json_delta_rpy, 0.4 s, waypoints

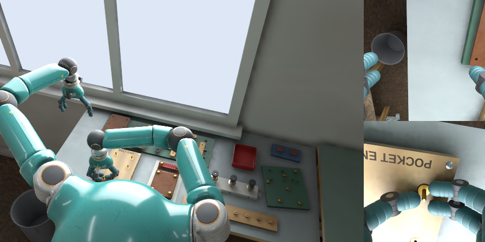R 327 208 18, 0 0 -100, -19 98 0, 7, tips 0 -13 130, 12 12 131, -12 11 130. L 553 416 132, 0 1 -100, -1 -100 -1, 107, tips 0 63 146, 12 -62 146, -12 -62 146. Base. Camera -372 -207 1158, 69 12 -71, 23 -97 7

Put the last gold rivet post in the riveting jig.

{"right": {"position": {"x": 0.0, "y": 0.0, "z": -0.1}, "grip": 0.12, "thumb": {"thumb_x": 0.0, "thumb_y": -4.0, "thumb_z": 0.0}, "index": {"index_x": 0.0, "index_y": 4.0, "index_z": 0.0}, "middle": {"middle_x": 0.0, "middle_y": 2.9, "middle_z": 0.0}}, "left": {"position": {"x": 0.0, "y": 0.0, "z": 0.3}, "rotation": {"roll": -0.5, "pitch": 0.0, "yaw": 0.6}, "thumb": {"thumb_x": 0.0, "thumb_y": 0.1, "thumb_z": -0.4}, "index": {"index_x": 0.0, "index_y": -0.4, "index_z": -0.1}, "middle": {"middle_x": 0.0, "middle_y": -0.4, "middle_z": -0.1}}, "base": {"forward": 0.2, "left": 0.1, "turn_left": 0.0}}
